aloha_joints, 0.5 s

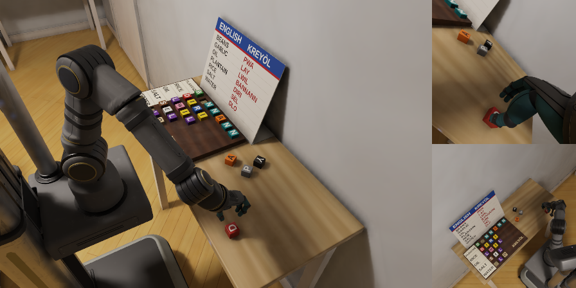R joints 18 11 -38 124 60 41 -99, 347 -251 62, -3 1 -100, 100 -1 -3, 36, tips 13 15 105, 18 64 106, 3 64 105. Torso joints 468. Base. Camera 101 -632 755, 34 64 -69, 88 -47 0
[0.316, 0.196, -0.670, 2.172, 1.051, 0.720, -1.730, 0.45, 0.013, 0.015, 0.105, 0.018, 0.064, 0.106, 0.003, 0.064, 0.105, 0.468, 0.000, 0.000, 0.000]

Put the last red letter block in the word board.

[0.402, 0.295, -0.648, 2.157, 1.210, 0.756, -1.919, 0.46, 0.013, 0.015, 0.105, 0.018, 0.063, 0.106, 0.003, 0.064, 0.105, 0.468, 0.000, 0.000, -0.001]
